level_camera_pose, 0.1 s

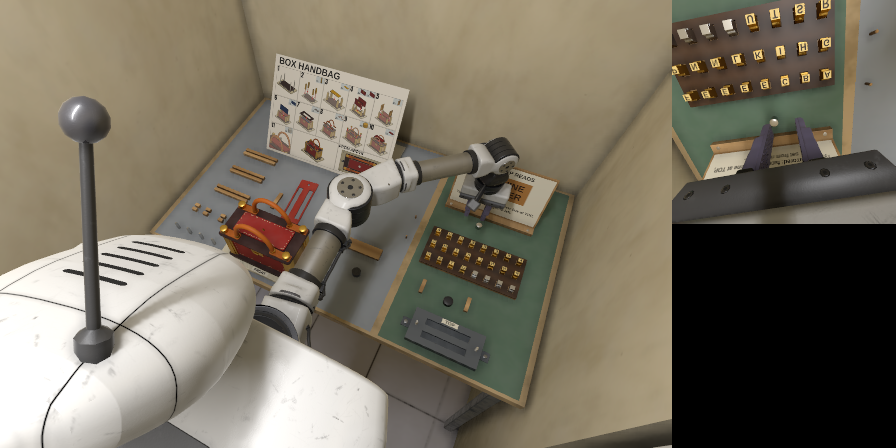R 335 926 624, 0 100 -1, -92 0 38, 32. Base. Camera 1007, -4 84 54, 100 4 0
R584732406500600499408500538032 B500500500

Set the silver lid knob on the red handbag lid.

R591735407501600499411501545032
